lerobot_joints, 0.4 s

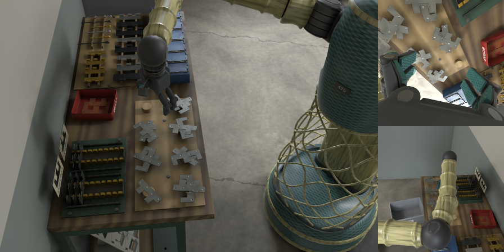R joints 109 52 79 99 99 102 36, 743 -325 162, -9 -16 -98, 17 -98 14, 106. Torso joints 565. Camera 1198 470 1038, -40 -54 -74, -80 60 -1
{"j1.pos": 108.7, "j2.pos": 51.8, "j3.pos": 78.8, "j4.pos": 98.7, "j5.pos": 99.1, "j6.pos": 101.9, "j7.pos": 36.1, "grip.pos": 95, "t1.pos": 564.6}

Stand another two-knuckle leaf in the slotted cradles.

{"j1.pos": 110.5, "j2.pos": 45.3, "j3.pos": 69.0, "j4.pos": 102.0, "j5.pos": 103.7, "j6.pos": 100.9, "j7.pos": 11.2, "grip.pos": 95, "t1.pos": 564.0}
